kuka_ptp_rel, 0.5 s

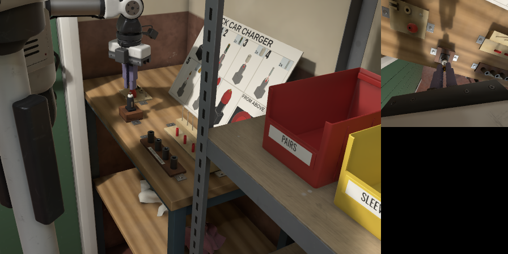R joints -66 100 90 105 80 88 -36, 716 112 955, -1 0 -100, -4 -100 0, 9. Torso joints 642. Base. Camera -182 -533 1447, 78 39 -49, 47 -88 5

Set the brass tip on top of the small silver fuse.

PTP_REL {A1 0.04, A2 -0.59, A3 0.78, A4 0.22, A5 0.77, A6 -0.63, A7 -0.15}
GRIP(7.2)
